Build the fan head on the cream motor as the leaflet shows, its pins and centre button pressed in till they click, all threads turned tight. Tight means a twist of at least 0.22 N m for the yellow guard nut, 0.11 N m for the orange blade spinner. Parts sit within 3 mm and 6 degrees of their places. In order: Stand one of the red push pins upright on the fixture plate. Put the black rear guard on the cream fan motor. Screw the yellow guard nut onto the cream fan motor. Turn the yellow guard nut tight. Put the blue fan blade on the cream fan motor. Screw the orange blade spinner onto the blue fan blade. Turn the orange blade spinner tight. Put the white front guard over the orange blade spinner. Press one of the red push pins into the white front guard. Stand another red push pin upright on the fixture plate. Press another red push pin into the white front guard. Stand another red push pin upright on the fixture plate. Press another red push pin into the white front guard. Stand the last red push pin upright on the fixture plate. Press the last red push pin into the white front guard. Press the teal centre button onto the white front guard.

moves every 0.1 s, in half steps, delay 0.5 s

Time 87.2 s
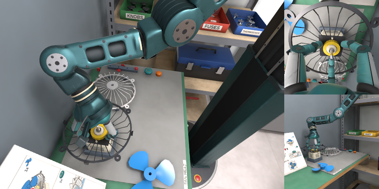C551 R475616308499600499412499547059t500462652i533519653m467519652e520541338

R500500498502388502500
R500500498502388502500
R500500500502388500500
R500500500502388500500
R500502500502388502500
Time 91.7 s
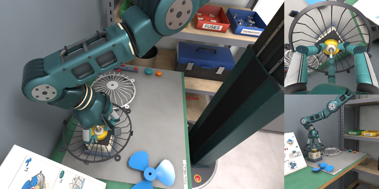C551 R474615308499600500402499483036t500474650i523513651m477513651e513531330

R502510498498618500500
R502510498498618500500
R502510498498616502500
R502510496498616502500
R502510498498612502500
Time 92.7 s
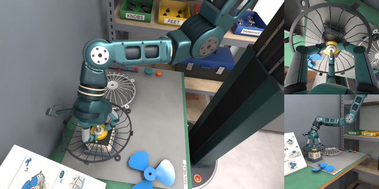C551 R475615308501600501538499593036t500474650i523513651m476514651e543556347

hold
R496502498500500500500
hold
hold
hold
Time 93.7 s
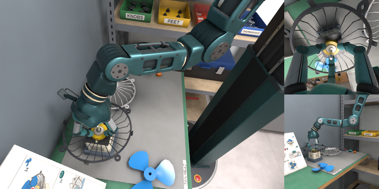C551 R475615308500600501581499559036t500474650i523513651m476514651e549558346

R500500500
hold
hold
R500504498500502500500
R498510496498504502500t500502500i494497498m506496498
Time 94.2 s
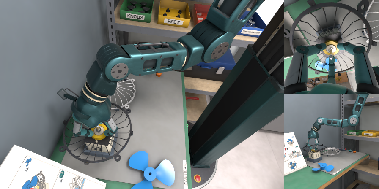C551 R475615308500600501581499559036t500474651i522513651m476514651e549558346

Rt500494501i503502500m498501500
R498510496500500500500t500488502i509505502m492505502
Rt500487502i511506502m491505502
R498508498500496500500t500491501i512507502m491505501
R500506500498468500500t500497500i509505501m496502500
R502500502500436500500i502501500m499501500
R500498502500420500500t500501500i499499500
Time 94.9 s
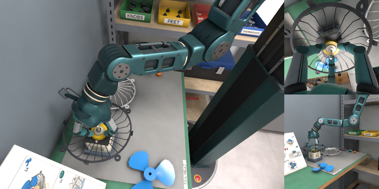C551 R475615308499600500582501558038t500473651i523513651m476514651e549558346

R500500502500424500500
R498500500498452500500
hold
R498498500500498500500
R500498500
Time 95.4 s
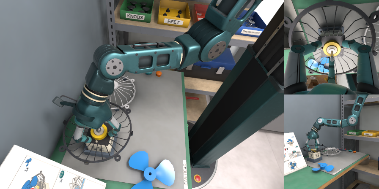C551 R475617308500600501559500581062t500461652i535520653m467519652e547557347

Rt500503500i497498500m502499500
Rt500505500i495497500m504498500
R500502500t500505500m504498500
Rt500505500i495497500m504498500
Rt500505500i495497500m504498500
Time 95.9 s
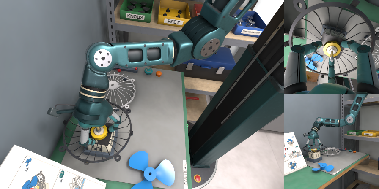C551 R475617308500600500533500594060t500462652i534519653m467519652e543556347

Rt500505500i499500500m504498500
R502500500500506500500t500503499i495497498m504497499
R500500500500534500500t500506497i490494496m509495496
R500500502500560500500t500510496i486492494m513493495
R500500500500560500500
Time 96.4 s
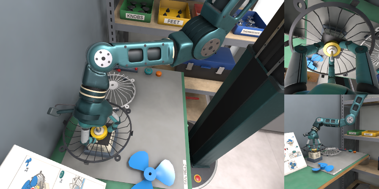C551 R475617308500600500534500594049t500468653i529517653m471517653e543556347

R500500500500550500500i488493496
R500502500500544500500
R502506500500538500500t500502499i495497499m505497498
R500508498500524500500t500500501i495497499m505497499
Rt500502500i495497499m506497499
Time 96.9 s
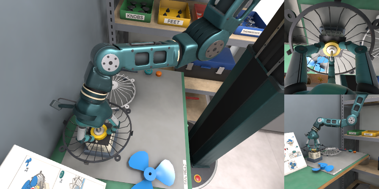C551 R475617308500600500554500584046t500469652i527516652m472516652e546557347

Rt500503499i494496498m507496498
Rt500504499i492496498m508495498
R498502498t500505498i491495497m510494497
hold
hold
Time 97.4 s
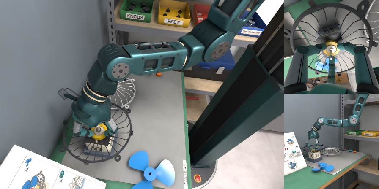C551 R475615308499600500581501559037t500475650i523513650m475514651e549558346

hold
R500500500500500500500
hold
hold
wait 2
R500506498t500503499i493496497m508496497
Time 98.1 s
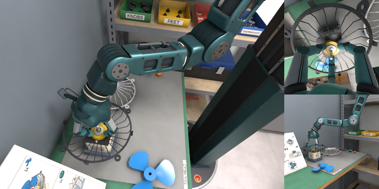C551 R475615308500600500581500558036t500475651i523513651m476514651e549558346

R500510496500502500500t500496500i500500499m501499499
Rt500490502i507504501m494503501
R500508496500494500500t500488502i509505502m492505502
R500508498500470500500t500488502i511506502m490506502
R500504500500446500500i508505501m495503500
R500498502500434500500t500499500i503502500
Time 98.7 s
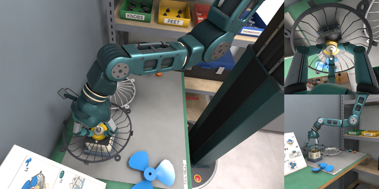C551 R475615308500600500581500558036t500475651i523513651m476514651e549558346

R500498502500436500500i499500500
R500502500500460500500
R500506500t500501500m501500500
hold
R500502500
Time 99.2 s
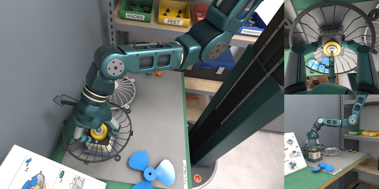C551 R475616308500600500563500578061t500461653i534520653m467519652e548557347

hold
hold
Rt500503500i497499500m502499500
Rt500505500i496497500m504498500
Rt500505500i496497500
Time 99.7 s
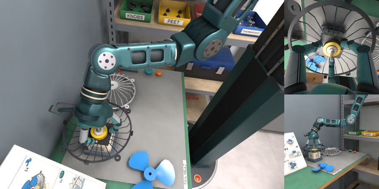C551 R475617308500600500542500591059t500463653i533519653m467519652e544556347

Rt500505500i496497500m504498500
Rt500501500i499500500m504498501
R500500500
Rt500505499i495497499m503498499
Rt500512496i486492495m511493495
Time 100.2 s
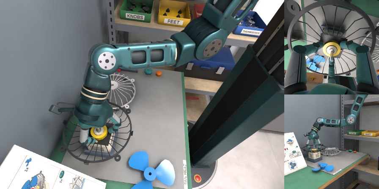C551 R475617308500600500542500591053t500466653i531518653m469518652e544556347

Rt500518493i478487490m519489490
Rt500519493i477486489m521488490
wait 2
R500498500500516500500
R498498500500532500500
R498498500500538500500
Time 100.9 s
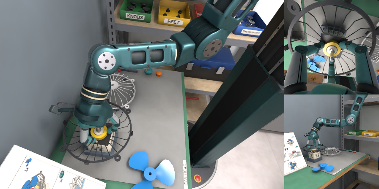C551 R475617308500600500542500591045t500469652i528516652m474515652e544556347

R498498502500540500500
R500500500498542500500
R500500500500540500500
R502500500500526500500
hold
hold
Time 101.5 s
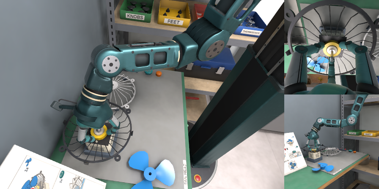C551 R475617308500600500558500582045t500469652i527516652m473515652e546557347

Rt500512496i483490494m517490493
Rt500504498i494496498m506497498
Rt500499500i501500500m499500500
Rm499501500
Rt500499500i501500500m498501500
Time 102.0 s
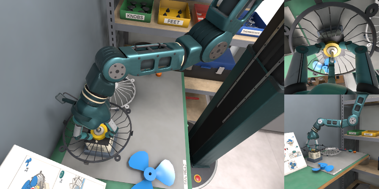C551 R474617308500600500575500566045t500471652i528516652m472516652e548557347

Rt500499500i501501500m498501500
Rt500494500i504502500m495503500
Rt500494500m497502500
Ri502501500
Rt500499500
hold
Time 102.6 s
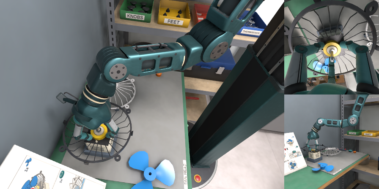C551 R475617308500600500576500565050t500468653i530517653m471517652e548557347

hold
R500478500
R500454500
R500440500
R500440500
R500452500
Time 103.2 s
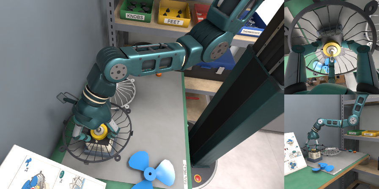C551 R475617308500600500577500564059t500462653i533519653m468519652e548557347

R500470500
R500486500
hold
hold
hold
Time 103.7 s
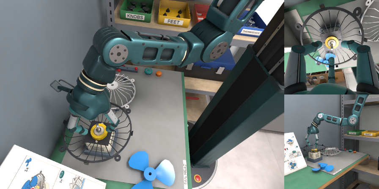C551 R475604308500600499577501564059t500462653i533519653m468519652e548557346

B496500500
B485500500
B473500500
B469500500
B478500500
hold
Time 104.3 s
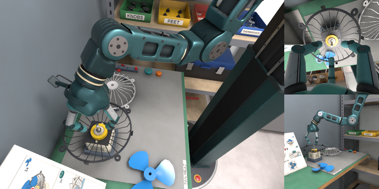C551 R475602308500600500577500564059t500462653i533519653m468519652e547557346

hold
hold
hold
hold
hold
